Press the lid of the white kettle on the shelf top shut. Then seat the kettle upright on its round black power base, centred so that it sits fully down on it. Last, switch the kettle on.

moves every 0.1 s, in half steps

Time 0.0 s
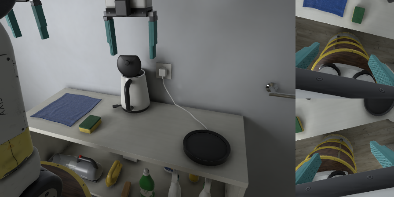C530 R488544388500600500593500464110e447493313 L403534417500600500593500465110e349493353

R498498499500500500460 L498500499
R496504509501500498460
R491514528504498498460
R485526554507496498500 L498498496
R480538580510494497460
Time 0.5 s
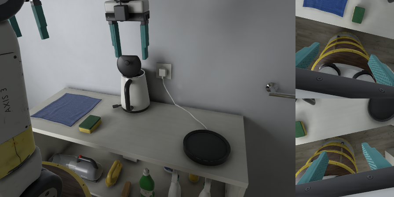C530 R486548398501600503594500466069e448493315 L403534417500600500593500465110e349493353

R476544592512492497476
R476546597514492495500
R476544597514494495500
R476544597512494497500
R476544597514492498500
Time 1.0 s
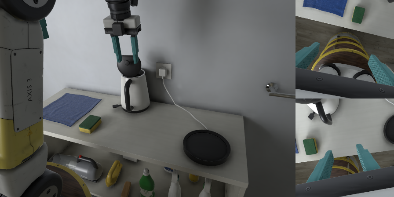C530 R480561425504599514596500473052e452495329 L403534417500600500593500464110e349493353

R476544597515492496500
R477544595515492496500
R477544595515494496500
R481536583512494497500
R485526561510496497500
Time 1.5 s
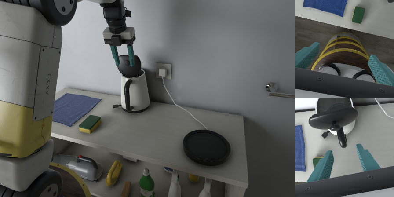C530 R474572449505597525598500479052e454499344 L403534417500600500593500464110e349493353

R491514536
R496504512503498500500
hold
hold
hold
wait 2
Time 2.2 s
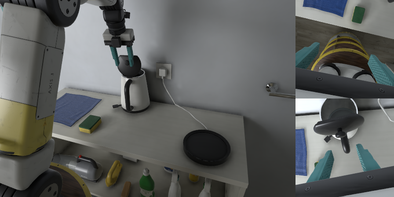C530 R474574452506596527598500480052e454500347 L403534417500600500593500465110e349493353

R499498494
hold
hold
hold
R502496514
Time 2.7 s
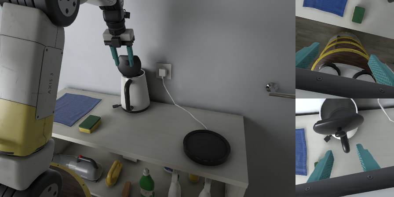C530 R474573452506596527598500480052e454500347 L403534417500600500593500464110e349493353

R506496532
R508496546
R508496553
R508502556
R511510556
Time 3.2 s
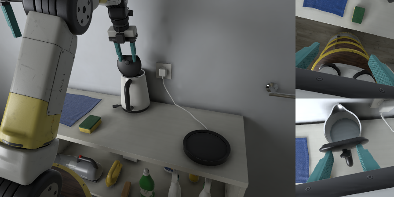C530 R476574466505596526598500480052e456506360 L403534417500600500593500464110e349493353

R511520558
R511530558
R511540558
R511546556
R507552538
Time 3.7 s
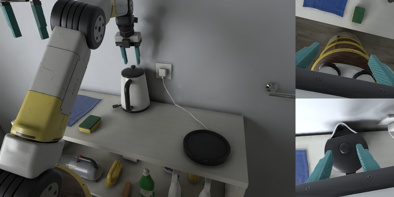C530 R479584483505596526598500480052e458519377 L403534417500600500593500464110e349493353

R504552518
R504540505
R502530501
R500526500
R498532499
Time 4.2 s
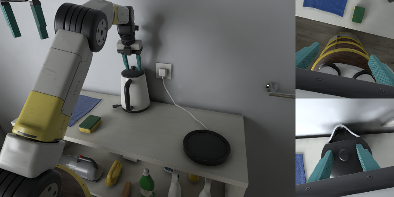C530 R480592484506596527598499480052e459521379 L403533416500600500593500464110e349493353

R500528500
hold
hold
hold
R498514499
R498496493
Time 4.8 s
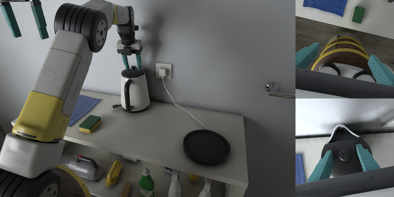C530 R480592484506596527598499480052e459522380 L403534417500600500593500465110e349493353

R495470479499500502500
R490448460499500502500
R484458434493500502500
R480486416488500503500
R483508412488500503500
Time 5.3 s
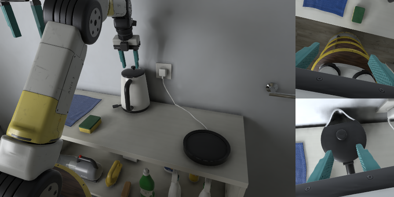C530 R478585474505597523598500480052e458513370 L403534417500600500593500464110e349493353

R484520418488500503500 L500500500
R487526440489502502500
R492524467492502501500
R496514485
hold
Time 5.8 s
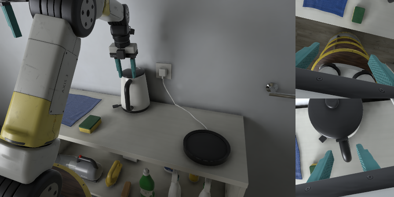C530 R475591458503599514598500479052e457508363 L403534417500600500593500465110e349493353

R498498496
hold
R498502499
R500518500
R500538503
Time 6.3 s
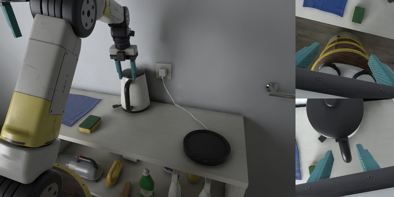C530 R475594458503599514598500479052e457509363 L403534417500600500593500464110e349493353

R501560506500498500500
R501572508
R501576508
R502568507
R502554504
